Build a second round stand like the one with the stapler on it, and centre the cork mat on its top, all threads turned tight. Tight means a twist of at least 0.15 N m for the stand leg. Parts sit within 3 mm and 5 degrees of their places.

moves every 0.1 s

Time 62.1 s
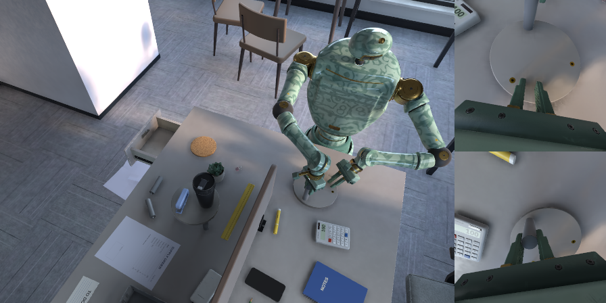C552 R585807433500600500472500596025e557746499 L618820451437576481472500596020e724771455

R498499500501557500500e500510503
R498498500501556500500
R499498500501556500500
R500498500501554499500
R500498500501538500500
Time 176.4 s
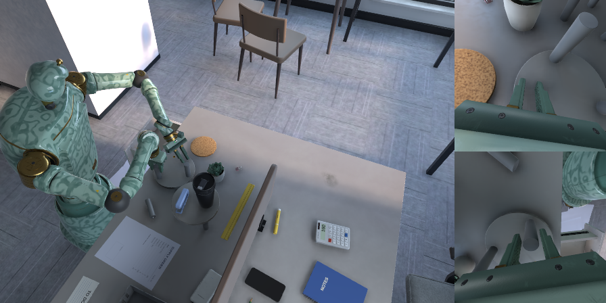C552 R414807460500600500405500532037e394758391 L442820484546576454429500429021e382759570

hold
hold
R500501499500496500500
R500501500500477500500e501497499
R500500500500456500500
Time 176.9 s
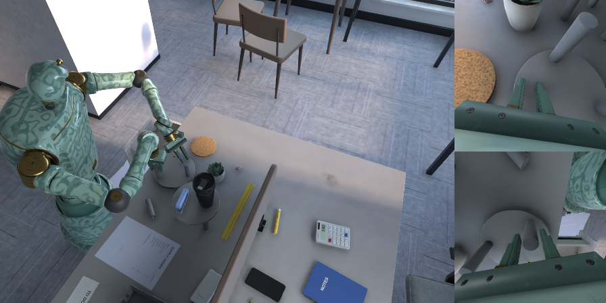C552 R413807460500600500400500508037e394757391 L442820484546576454429500429021e382759570

R500500500500447500500
R500500500500445500500
R500500500500445500500
R500500499500446500500
R500500499500445500500
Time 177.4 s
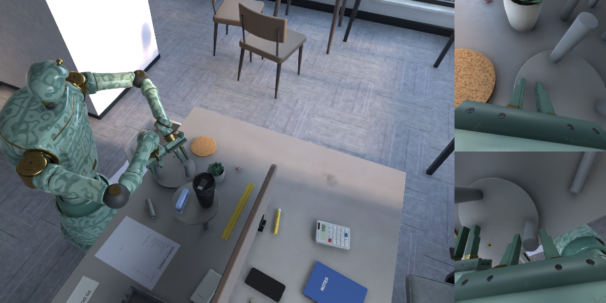C552 R413807459500600500442500419037e395748391 L442820484546576454429500429021e382759570

R500500500501446500500
R500500500501445500500
R501500500500445500500
R501500500500445500500
R500500500501445500500
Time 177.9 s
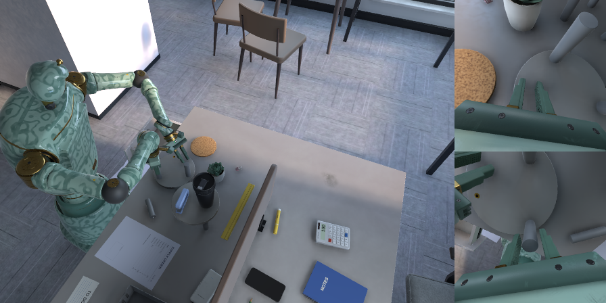C552 R414807460500600500540500409037e396741391 L442820484546576454429500429021e382759570

R500500500501445500500
R500500500500446500500
R500500500500445500500
R500500500501445500500
R500500499501445500500
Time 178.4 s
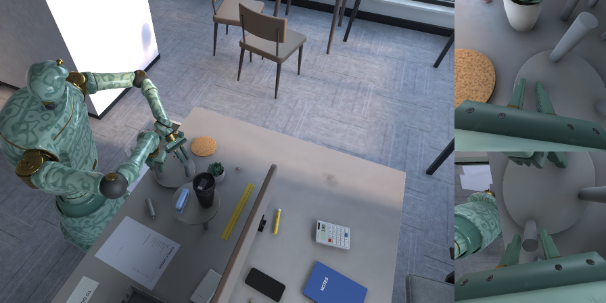C552 R414807460500600500599500488037e397734393 L442820484546576454429500429021e382759570

R500500499500446500500
R501500500500446500500
R501500500500446500500
R500500500500446500500
R500500500500446501500
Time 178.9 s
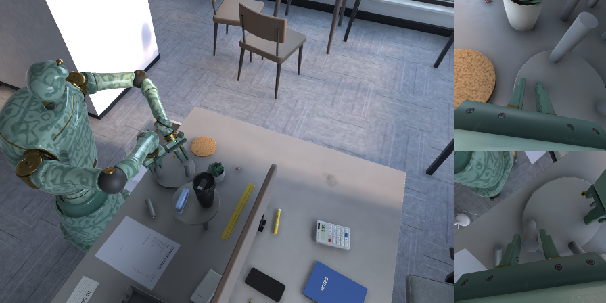C552 R413807460500600500561500579037e397728394 L442820484546576454429500429021e382759570

R500500500501446501500
R500501500501445500500
R500500500500445500500
R500500500500445500500
R500500500500445500500
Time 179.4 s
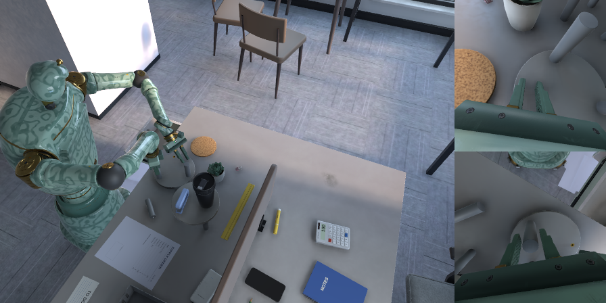C552 R413807460500600500463500593037e397724396 L442820484546576454429500429021e382759570

R500500499500449500500
R501500500500469501500
R501500500
R500500500500498500500
R500500500500500500480
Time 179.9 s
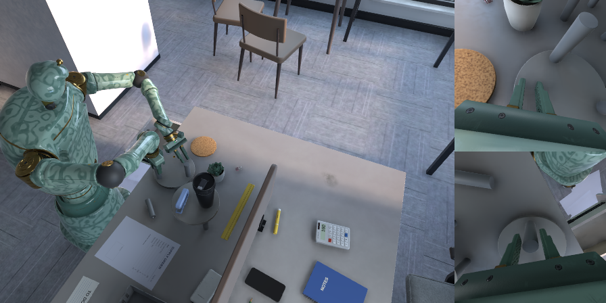C552 R414807460500600500430500572037e396723397 L442820484546576454429500429021e382759570

hold
R500500500
hold
R500500500500504500500
R500500500500523500500
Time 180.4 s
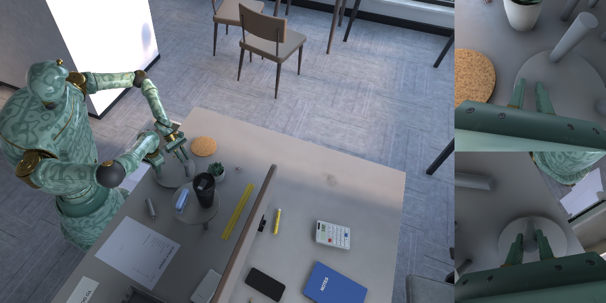C552 R414807460500600500436500577025e396723397 L442820484546576454429500429021e382759570

R500500500500543500500
R500500500500552500500e500509494
R500500500499554500500
R501500500499554500500
R500500500499554500500
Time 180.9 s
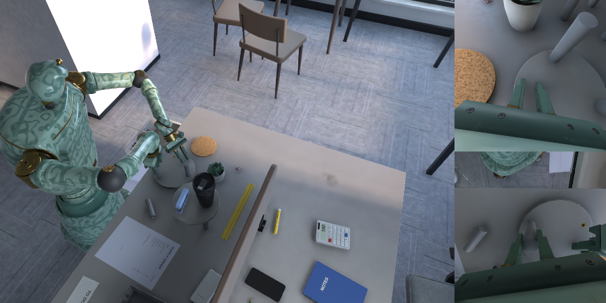C552 R414807460500600500529500596025e397727395 L442820484546576454429500429021e382759570

R500500499499555500500
R500499499499556500500
R500499499499555500500
R500499500499554500500
R500499500499554501500
